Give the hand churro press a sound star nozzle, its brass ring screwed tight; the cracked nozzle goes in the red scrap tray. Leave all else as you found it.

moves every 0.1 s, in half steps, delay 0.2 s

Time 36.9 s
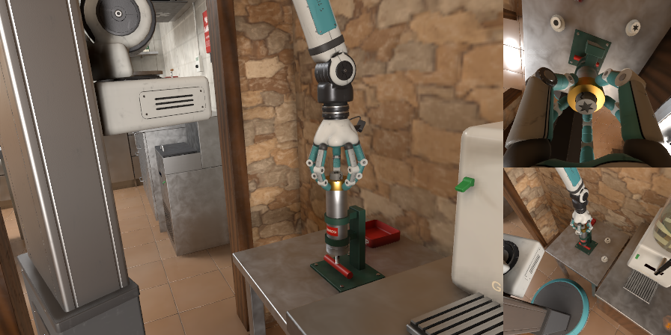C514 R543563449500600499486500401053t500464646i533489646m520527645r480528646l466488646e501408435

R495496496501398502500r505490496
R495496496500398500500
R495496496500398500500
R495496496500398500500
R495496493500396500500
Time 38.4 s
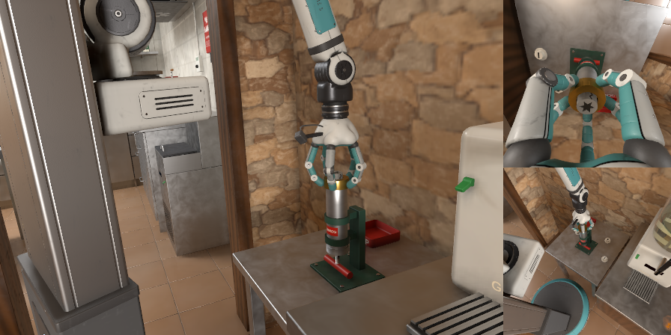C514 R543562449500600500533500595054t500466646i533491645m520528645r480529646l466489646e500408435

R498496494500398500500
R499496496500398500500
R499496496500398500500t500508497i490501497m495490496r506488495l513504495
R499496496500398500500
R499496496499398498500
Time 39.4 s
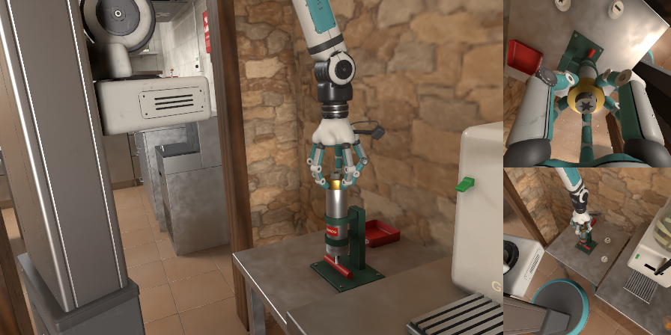C514 R543562449500600500400500497053t500464646i532490645m519527645r479528645l465488646e500408435

hold
R498496497500502500500t500507497i493501497m497494498r504493497l510505496
R500496497500506500500t500502499i498500499m499498499r501498499l503501499
R500498497500508500500t500499500i501500500m500501500r499500500l499500500
R500498497500514500500m500501500r499500500
R500498497499548498500t500499500i501500500m500501500r499500500
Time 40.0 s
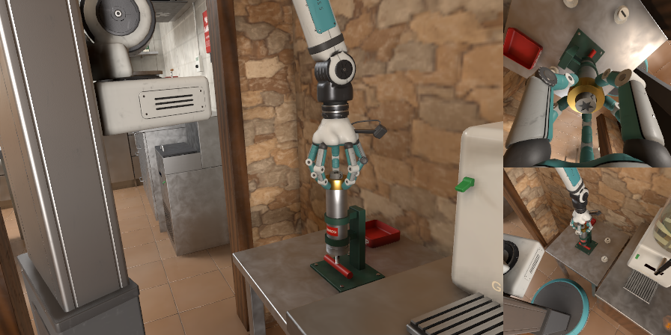C514 R543562449500600500400500490054t500464646i532489645m520527645r479529646l465489646e500408434

R499498498499586498500t500499500m501501500r499500500l500499500
R499498498500602500500t500497500i503499500m502502500r498502500l498498500
R499498498500602500500m502502500l497498500
R499498498500602500500
R499498498500604500500i502499500m501501500l499500500
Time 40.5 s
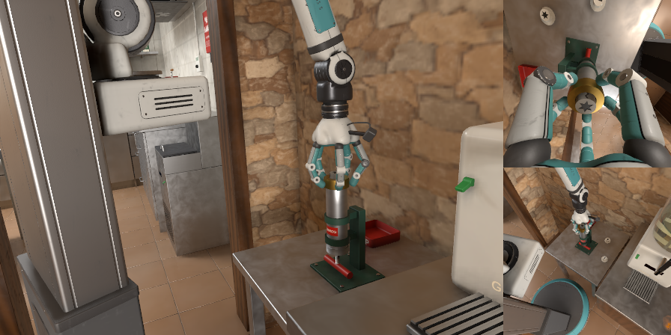C514 R543562448500600500411500545059t500462646i534489645m521529645r477531646l463488646e500408435

R499498498500604500500t500499500i503499500m502502500r500501500
R499498498500602500500i503499501m502502501
R499498498500602500500t500499500m501502501
R499498498500604500500m501502501
R499500498500604500500t500499500i501500500r499501500
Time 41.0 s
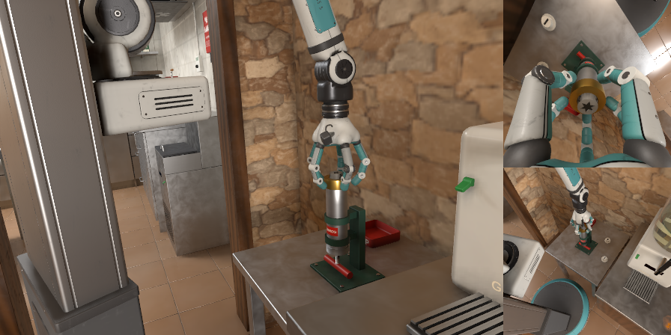C514 R543562448500600500489500599064t500459646i538488646m523532646r476533646l460487646e500408434

R499500498500602500500i501500500
R499498498500602500500
R499498498500602500500
R499498498500602500500
R499498498500604500500
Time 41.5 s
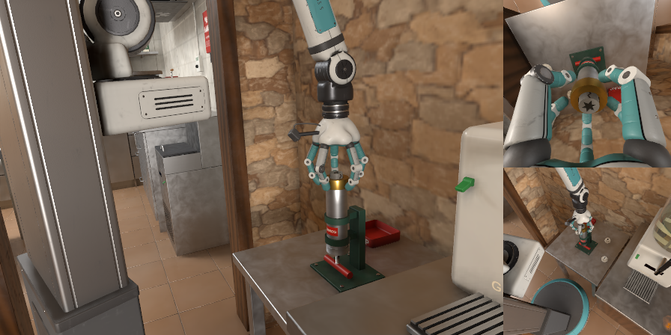C514 R543562448500600500577500564067t500458646i540487646m524533647r475534646l460487646e500408434

R499498498500604500500
R497498500500602500500
R497498500500602500500
R499500498500602500500
R499500498500602500500
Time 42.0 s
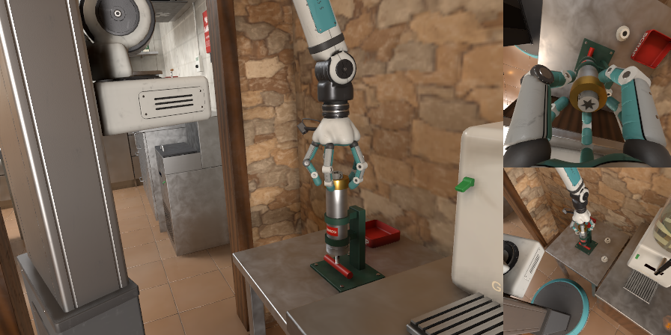C514 R543562448500600500596500471067t500458646i540487646m524533647r475534646l460487646e500408434

R499498498500604500500
R499498498499604498500
R499498498499602498500
R499498498500602500500
R499498498500602500500
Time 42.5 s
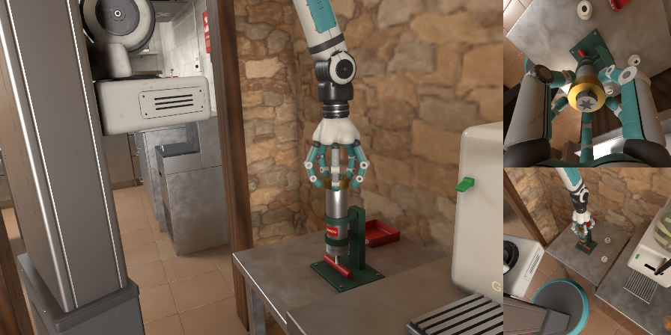C514 R543562448500600500528500404067t500458646i540487646m524533647r475534646l460487646e500408435

R499498498500602500500
R497498500500602500500
R499498498500604500500
R499500498500576500500
R499500498499532498500
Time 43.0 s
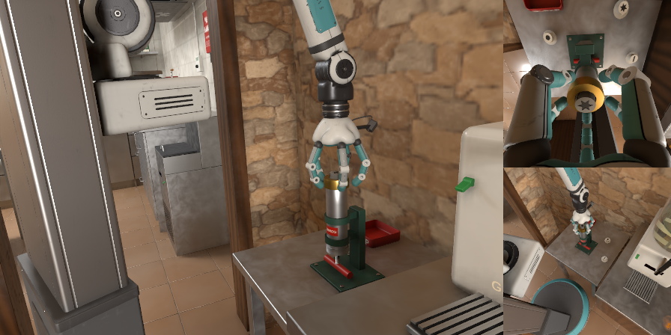C514 R543562448500600500436500424067t500458646i540487646m524533647r475534646l460487646e500408434

hold
R497498500500500500500
hold
Rt500499500r500501500
R499498498500498500500t500503500i497501500m498497500r502498500l503501500
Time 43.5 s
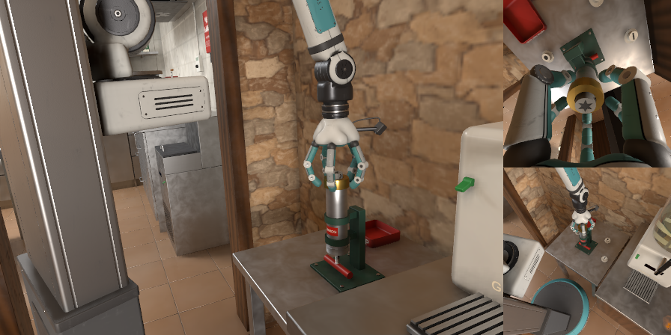C514 R543562448500600500413500450067t500458646i540487646m524533647r475534646l460487646e500408435

R499498498500496500500t500506500i493502500m496494500r504495500l506502500
R499498498502494499500t500510500i490503500m494492500r506492500l509503500
R497500500502492499500t500504500i496501500m497496500r505493500l504502500
R497500500500468500500t500498500i496501500m497496500r500500501l499500500
R497500500500428500500t500503499i496501499m497496499r502497499l505502499
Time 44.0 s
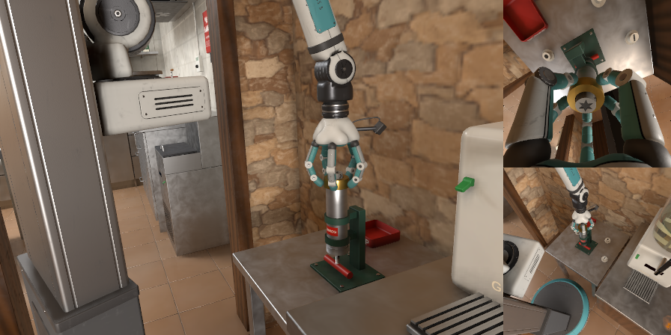C514 R543562449500600500415500447055t500464647i534489647m520528647r479529646l464488647e500408435

R499500498500404500500t500508497i490503496m494492496r505493496l511504496
R499498498500398500500t500513496i484504494m491488494r509488494l516506494
R497498500500396500500i484504494m492487494l516506494
R496498498500396500500
R496498498500398500500
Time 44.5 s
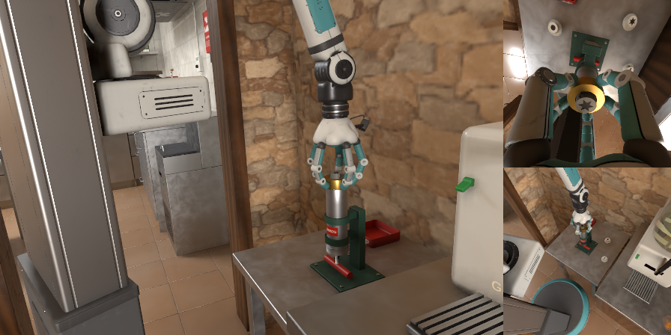C514 R543562449500600500475500403053t500464646i533490646m519527646r480528646l466488646e500408435

R496498498501398502500m491488494r507489495
R496498498501396502500
R495498496500396500500
R495498496500398500500
R495498496498398501500
